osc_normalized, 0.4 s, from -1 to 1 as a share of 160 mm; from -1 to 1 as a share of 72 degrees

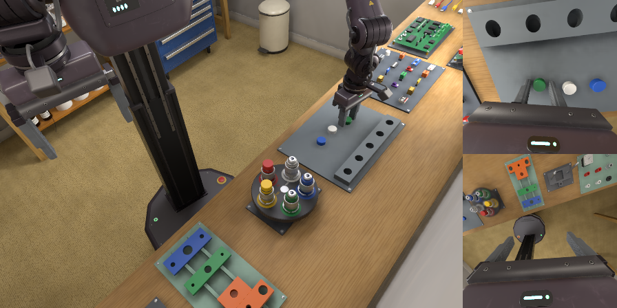R 394 -204 1258, 0 0 -100, 0 -100 0, 110. L 377 446 870, 0 0 -100, 3 -100 0, 37. Base. Camera 813 -184 1581, -58 29 -76, 55 83 -10

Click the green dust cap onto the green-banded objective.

[-0.002, -0.001, 0.001, 0.000, 0.000, 0.000, -1.00, 0.000, 0.000, 0.002, 0.000, 0.000, 0.000, 1.00, 0.000, 0.000, 0.000]
